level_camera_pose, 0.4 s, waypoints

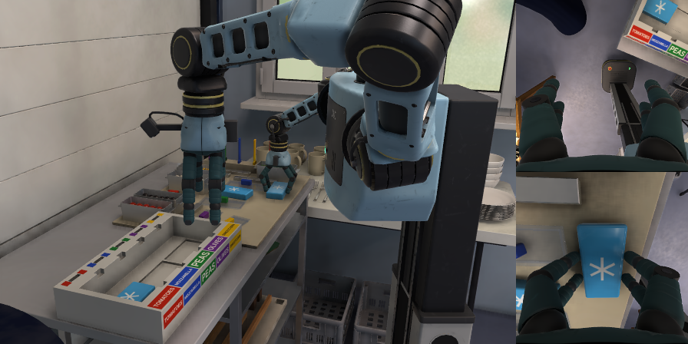R 75 585 1596, 1 100 -1, 97 -1 -26, 58, tips 19 -37 131, 19 37 131, -19 37 131, -19 -37 131. L -77 280 711, 0 100 0, -1 0 100, 112, tips 19 66 131, 19 -66 131, -19 -66 131, -19 66 131. Base. Camera 619, 0 32 95, 100 -1 0
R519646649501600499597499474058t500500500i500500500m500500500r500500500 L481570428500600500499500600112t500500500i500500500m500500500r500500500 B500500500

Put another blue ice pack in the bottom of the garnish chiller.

R519645649501600499597499474037t500523495i500466491m500466491r500534491
